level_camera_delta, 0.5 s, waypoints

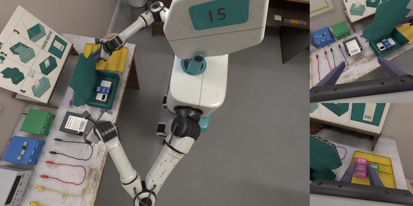R -406 934 645, -74 67 2, 3 -1 100, 44. L -288 784 161, -48 83 28, 50 0 87, 128. Base. Camera 1792, 1 94 33, 100 -2 0

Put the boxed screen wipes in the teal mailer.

R603463522499502500490 L500500500500500500500 B500500500
